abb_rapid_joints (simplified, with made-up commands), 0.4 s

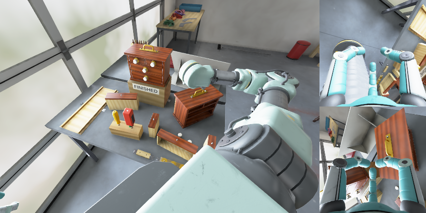R joints 22 79 -24 133 85 -141 -25, 392 -557 1110, 35 -70 -62, -25 57 -78, 14, tips 0 -15 132, 13 8 133, -13 8 132. L joints 60 66 -60 136 105 -104 -88, 405 268 1050, 28 -14 -95, 95 -8 29, 43, tips 0 30 147, 26 -15 147, -26 -15 147. Torso joints 475. Base. Head -40 47. Camera 85 -52 1511, 52 -44 -73, -64 -77 0
T_ROB_R: MoveAbsJ [21.7,79.0,-23.9,133.1,85.0,-141.4,-25.1], v10, fine, tool0;
T_ROB_R: g_MoveTo 14.4;
T_ROB_R: Set_thumb [0.0,-15.5,132.3];
T_ROB_R: Set_index [13.1,7.8,132.6];
T_ROB_R: Set_middle [-12.7,7.6,132.1];
T_ROB_L: MoveAbsJ [60.5,66.2,-59.7,135.8,105.0,-103.8,-87.8], v10, fine, tool0;
T_ROB_L: g_MoveTo 43.3;
T_ROB_L: Set_thumb [0.0,29.6,146.7];
T_ROB_L: Set_index [25.7,-14.7,146.5];
T_ROB_L: Set_middle [-25.8,-14.7,146.7];
Set_torso [475.3];
Set_base [0.0,0.0,0.0];
Set_head [-40.0,47.0];

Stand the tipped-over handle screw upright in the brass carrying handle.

T_ROB_R: MoveAbsJ [22.0,78.8,-24.2,133.3,85.0,-142.3,-25.6], v10, fine, tool0;
T_ROB_R: g_MoveTo 14.5;
T_ROB_R: Set_thumb [0.0,-15.6,132.3];
T_ROB_R: Set_index [13.1,8.0,132.5];
T_ROB_R: Set_middle [-12.8,7.7,132.0];
T_ROB_L: g_MoveTo 43.2;
T_ROB_L: Set_thumb [0.0,29.3,146.4];
T_ROB_L: Set_index [25.9,-14.8,146.5];
T_ROB_L: Set_middle [-26.3,-15.2,146.4];
Set_base [-0.1,0.0,0.0];
Set_head [-39.9,47.0];
